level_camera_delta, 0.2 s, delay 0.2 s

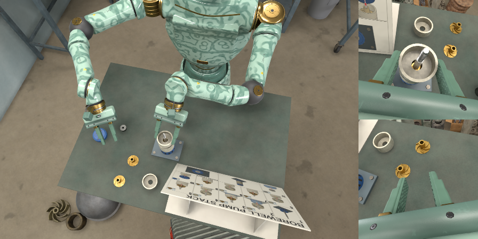R -300 890 307, 22 69 -69, -96 1 -29, 37. L -82 870 304, -26 69 -68, -93 0 36, 58. Base. Camera 1821, -3 92 40, 100 3 0

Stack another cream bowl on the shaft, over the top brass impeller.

R500500500 L500508499500500500490 B500500500
